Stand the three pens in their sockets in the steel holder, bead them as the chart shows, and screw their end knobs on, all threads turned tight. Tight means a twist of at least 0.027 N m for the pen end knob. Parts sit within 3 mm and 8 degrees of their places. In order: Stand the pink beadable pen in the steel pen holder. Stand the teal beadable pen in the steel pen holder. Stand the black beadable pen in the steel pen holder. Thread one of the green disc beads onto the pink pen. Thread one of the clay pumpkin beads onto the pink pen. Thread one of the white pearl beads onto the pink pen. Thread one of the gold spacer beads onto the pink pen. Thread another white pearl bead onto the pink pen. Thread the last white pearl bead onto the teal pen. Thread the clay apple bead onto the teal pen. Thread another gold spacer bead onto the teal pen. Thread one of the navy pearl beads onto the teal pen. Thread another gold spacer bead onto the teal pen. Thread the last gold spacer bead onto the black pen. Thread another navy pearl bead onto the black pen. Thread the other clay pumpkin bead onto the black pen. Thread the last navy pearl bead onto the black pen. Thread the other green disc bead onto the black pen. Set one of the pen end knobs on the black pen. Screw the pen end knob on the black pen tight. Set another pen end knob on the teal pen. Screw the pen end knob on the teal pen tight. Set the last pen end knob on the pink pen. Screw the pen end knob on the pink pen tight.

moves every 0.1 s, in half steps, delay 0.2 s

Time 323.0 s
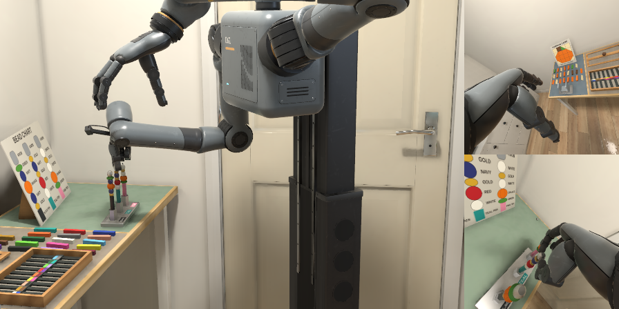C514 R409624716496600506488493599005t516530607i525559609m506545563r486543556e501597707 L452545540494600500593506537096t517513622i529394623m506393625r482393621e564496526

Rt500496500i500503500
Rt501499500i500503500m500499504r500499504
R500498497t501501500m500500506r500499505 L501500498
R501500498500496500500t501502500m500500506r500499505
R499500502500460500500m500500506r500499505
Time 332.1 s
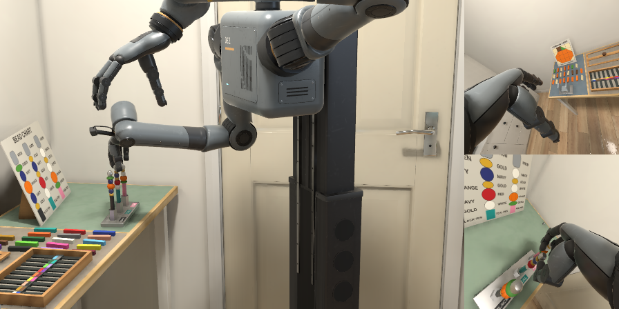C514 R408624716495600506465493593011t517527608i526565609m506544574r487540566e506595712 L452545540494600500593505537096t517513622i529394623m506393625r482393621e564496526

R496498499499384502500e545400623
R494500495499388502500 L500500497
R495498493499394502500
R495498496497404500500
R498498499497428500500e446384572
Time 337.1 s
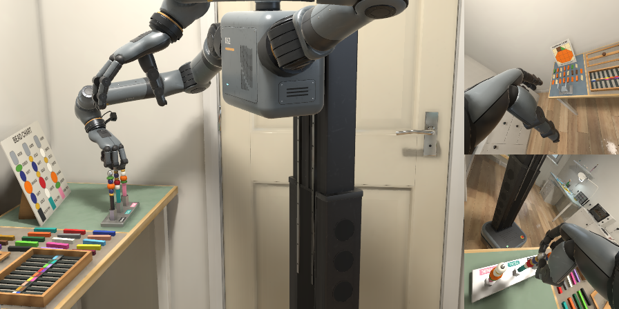C514 R408625714504600497556495417002t516532607i525557608m506544565r487542557e472558751 L452545540494600500593506537096t517513622i529394623m506393625r482393621e564496526

R498500503499606502500e605492519 L502500497
R499500502499608502500
R500500503500602503500
R502500504500592503500e586510489
R502500501500588503500e580542467
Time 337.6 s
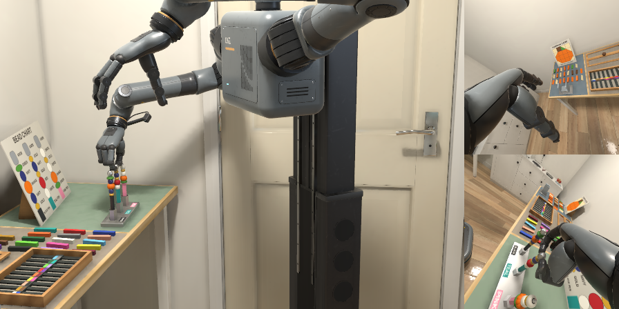C514 R407625716499600495457495410002t516532607i525557608m506545564r486542557e499556758 L452545540494600500593506537096t517513622i529394623m506393625r482393621e564496526

R500498497499586504500
R500496497499586504500e569602407
R500496497500592503500
R502498497502600501500
R504500495500606500500e505590356
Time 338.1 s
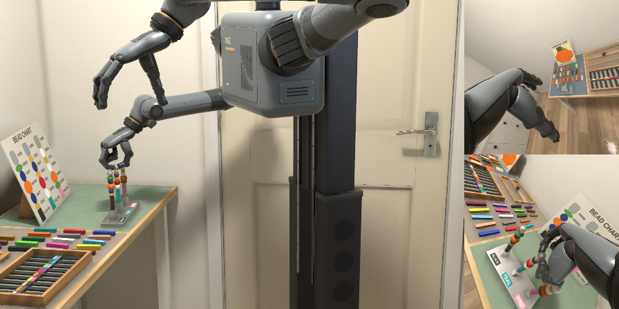C514 R407625717494600497404493472002t516532607i525557608m506545564r486542557e520571745 L452545540494600500593506537096t517513622i529394623m506393625r482393621e565496526

R503500492500608500500e474560400
R502500494502598501500e455536451
R502500497503582500500e446524478
R501498498501554498500t504509497e455514492
R500498500503524500500 L499500504
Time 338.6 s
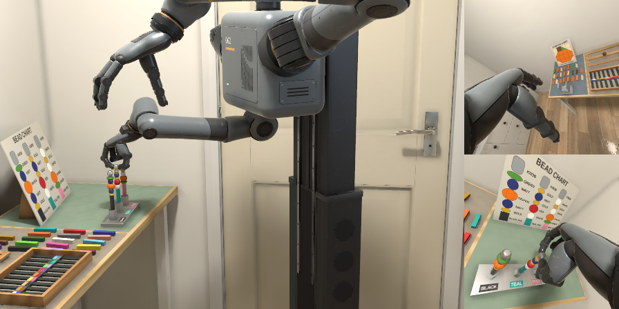C514 R408625717493600502423493564002t515532607i525557609m506545564r486542557e519591716 L453545539494600500593506537096t517513622i529394623m506393625r482393621e565496527

hold
R500498497500500500500
hold
R500500500500510500500
R501502498500524497500e477508487
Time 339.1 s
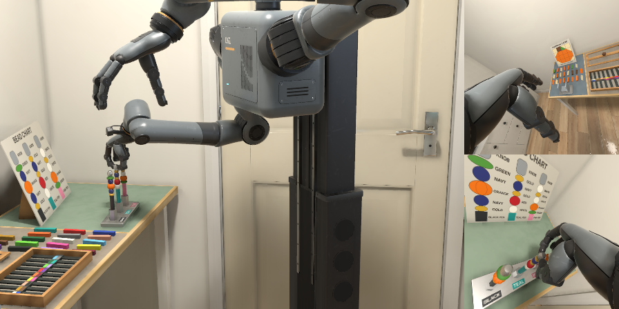C514 R409624717494600505441493580002t515532607i525557609m506545564r486542557e513593715 L452545540494600500593506537096t517513622i529394623m506393625r482393621e564496526

R502502497500524497500
R501502496e488504498 L500500497
hold
hold
R500502500500504500500
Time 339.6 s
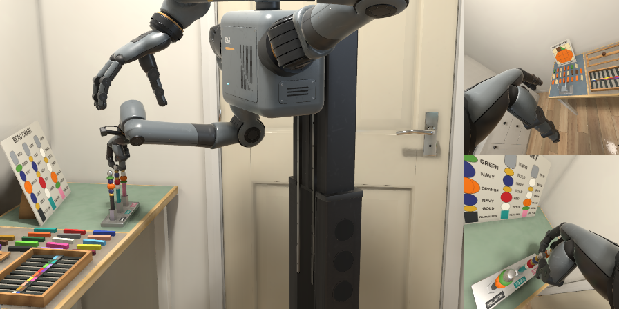C514 R409625716495600505452493588002t515532607i525557609m506545564r486542557e510594713 L452545540494600500593506537096t517513622i529394623m506393625r482393621e564496526

R500502500500516500500 L500500500
R501502498500526500500e474506487
R500502497501520498500
Rt506508497
R500500500500502500500
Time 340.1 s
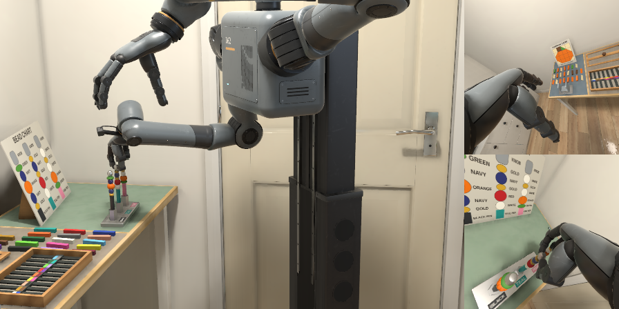C514 R409625716495600505462493592002t515533607i525557609m506545564r486542557e507595712 L452545540494600500593506537096t517513622i529394623m506393625r482393621e564496526

hold
R500502500500502500500
R500502500500516500500
R501502498500528500500
R500502497500520500500
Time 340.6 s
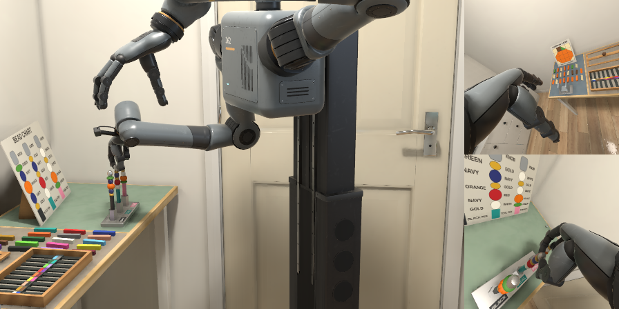C514 R409625716496600506467493594002t515532607i525557609m506545564r486542557e506595711 L453545540494600500593506537096t517513622i529394623m506393625r482393621e565496526

hold
hold
R502502501
R502502501498504499500
R500502500498518499500
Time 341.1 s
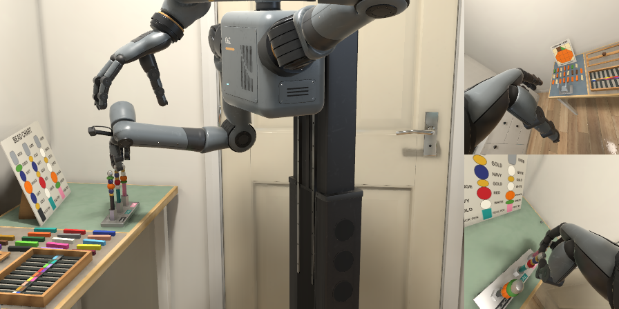C514 R409624716496600506478493597002t515532607i525557609m506545564r486542557e503597707 L452545540494600500593506537096t517513622i529394623m506393625r482393621e565496526

R499502502501528498500 L497500500
R500502500501520498500
R502504501500508500500i499491494 L499500502
hold
hold
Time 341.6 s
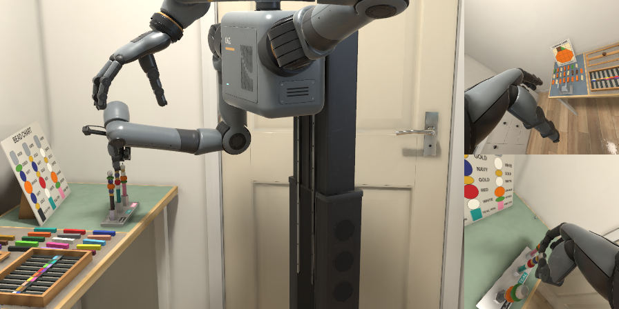C514 R409624716498600507492493599002t517533607i525558609m506545564r486542557e499597703 L452545540494600500593506537096t517513622i529394623m506393625r482393621e564496526

hold
hold
R499502502
Rt503505498i500494496
R499502502t501502500i500498499
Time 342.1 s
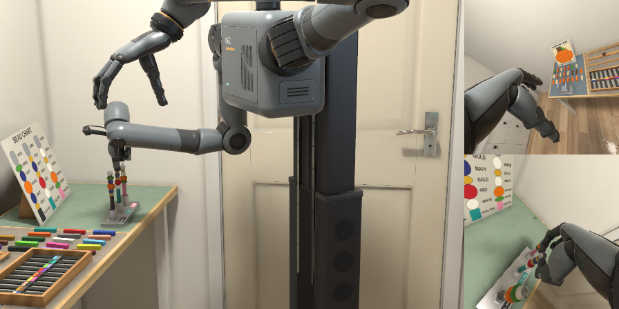C514 R409624716498600507492493599002t517532607i525558609m506545564r486542557e499597703 L452545540494600500593506537096t517513622i529394623m506393625r482393621e564496526

Rt500499500i500501500
R499502502
Rt499498500i500502500
R498500499t500497500i500503500 L501500498
Rt500495500i501507500m500500502r500499501
